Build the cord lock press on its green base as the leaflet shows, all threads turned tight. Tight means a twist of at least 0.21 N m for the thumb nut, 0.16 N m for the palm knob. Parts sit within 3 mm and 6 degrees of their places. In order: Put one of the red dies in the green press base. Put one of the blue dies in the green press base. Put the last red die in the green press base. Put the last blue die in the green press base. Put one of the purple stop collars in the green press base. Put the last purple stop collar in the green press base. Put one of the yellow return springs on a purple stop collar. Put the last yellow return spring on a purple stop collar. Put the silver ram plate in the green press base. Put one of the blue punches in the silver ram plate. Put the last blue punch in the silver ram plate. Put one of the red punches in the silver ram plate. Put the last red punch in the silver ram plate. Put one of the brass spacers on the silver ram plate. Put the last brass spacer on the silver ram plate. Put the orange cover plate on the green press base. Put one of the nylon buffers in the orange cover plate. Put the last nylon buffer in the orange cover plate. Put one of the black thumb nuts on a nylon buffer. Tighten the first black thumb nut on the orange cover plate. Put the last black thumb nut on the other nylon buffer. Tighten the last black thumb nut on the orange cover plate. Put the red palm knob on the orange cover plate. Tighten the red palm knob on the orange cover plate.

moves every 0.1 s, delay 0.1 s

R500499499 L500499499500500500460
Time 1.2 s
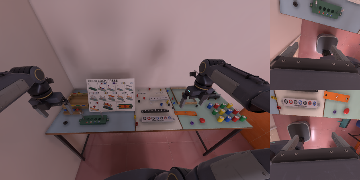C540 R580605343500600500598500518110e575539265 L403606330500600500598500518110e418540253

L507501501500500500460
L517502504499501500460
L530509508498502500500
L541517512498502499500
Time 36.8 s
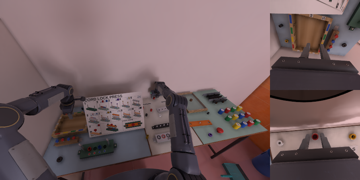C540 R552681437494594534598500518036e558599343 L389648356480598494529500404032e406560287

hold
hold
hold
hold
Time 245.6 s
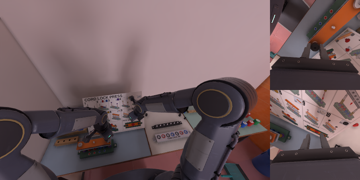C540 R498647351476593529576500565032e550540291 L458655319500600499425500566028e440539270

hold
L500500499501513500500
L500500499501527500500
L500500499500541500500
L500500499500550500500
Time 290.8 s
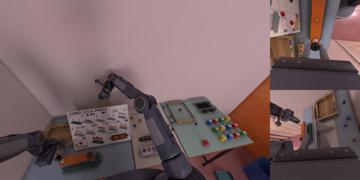C540 R431633367442566452484549586036e515591334 L393665297500600500518500402028e407545250

L500515499
L500517499
L500513499
L501510499
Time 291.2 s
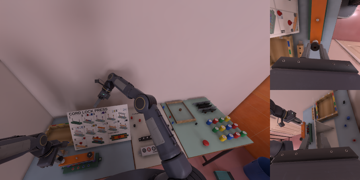C540 R431633367442566452484549586036e515591334 L392671297500600500518500402028e404547253

L501508499
hold
hold
L502500500
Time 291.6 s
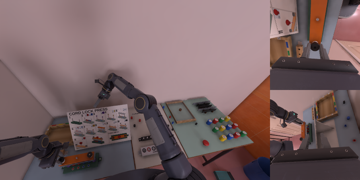C540 R431633367442566452484549586036e515591335 L392674297500600500518500402028e402549255

hold
hold
L501500500500512500500
L501500500500526500500
L501500500500540500500
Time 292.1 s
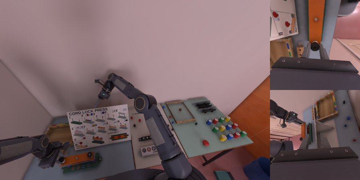C540 R431633367442566452484549586036e515592335 L392674297500600500507500400028e402549255

L502500500500548500500
L502500500500554500500
L502500500500554500500
L502500500500546500500
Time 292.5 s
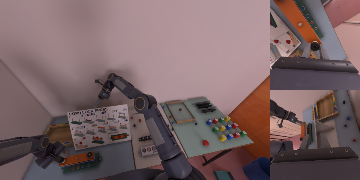C540 R431633367442566452484549586036e515592335 L392674297500600500444500417028e400550253

L501500500500535500510
L501500500500520500500
hold
hold
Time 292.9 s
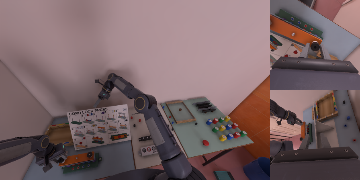C540 R431633367442566452484549586036e515592335 L392674297500600500415500447038e399551252

L501499499501498500500
L501499498501488500500
L501499498500475500500
L501498499500460500500
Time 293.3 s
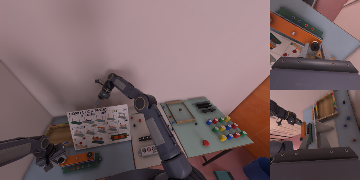C540 R431633367442566452484549586036e515591335 L392674297500600500421500438038e399551252

L501498500500449500500
L501499500500444500500e502499505
L501499499500444500500
L501499499500443500500
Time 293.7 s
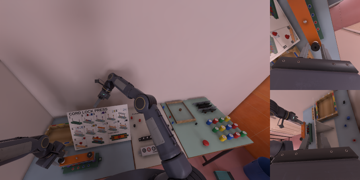C540 R431633367442566452484549586036e515591334 L392674297500600500480500402038e400550253

L501499499500443500500
L501499499500444500500
L501499499500443500500
L501499499500443500500
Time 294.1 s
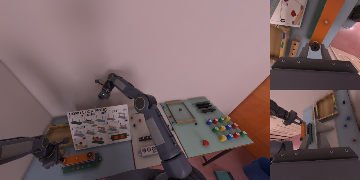C540 R431633367442566452484549586036e515591334 L392674297500600500557500418038e403549256

L501499500500443500500
L501499500500444500500
L502500499500444500500
L502500499500443500500
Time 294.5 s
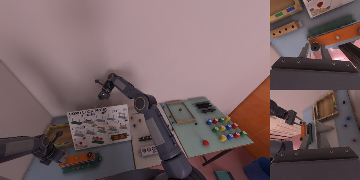C540 R431633367442566452484549586036e515591334 L392674297500600500599500484038e405548258

L501499499500442500500
L501499499500444500500
L501499499500444500500
L501499499500444500500
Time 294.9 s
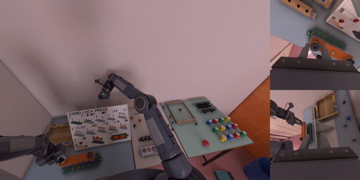C540 R431633367442566452484549586036e515591334 L392674297500600500579500561038e408547261

L501499500500443500500
L501499499500443500500
L501499499500443500500
L501499499500443500500
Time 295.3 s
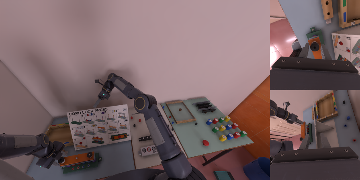C540 R431633367442566452484549586036e515591334 L392674297500600500511500599038e411546265

L501499500500443500500e507500509
L501499500500443500500
L501499499500443500500
L501499499500444500500
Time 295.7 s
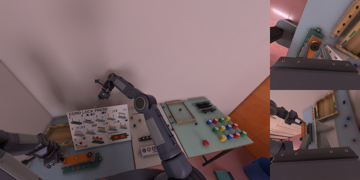C540 R431633367442566452484549586036e515591334 L392674297501600500435501576038e414545268

L501499499500444500500
L501499499500444501500
L501500499500445501500
L502499499500453500500
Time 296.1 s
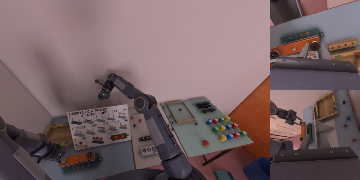C540 R431633367442566452484549586036e515591334 L392674297500600500400500506038e419545273

L501499499500466500500
L501499499500481500500
hold
hold
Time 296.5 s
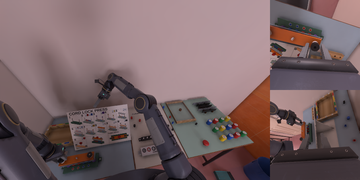C540 R431633367442566452484549586036e515591334 L392674297500600500407500464038e423546277

L501499500500501500462
hold
hold
hold
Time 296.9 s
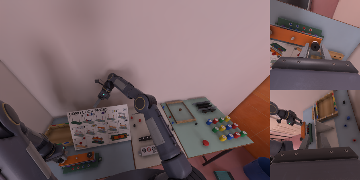C540 R431633367442566452484549586036e515591334 L392674297501600500407501464038e423546278

hold
L502498499
hold
hold
L502499499500512500500
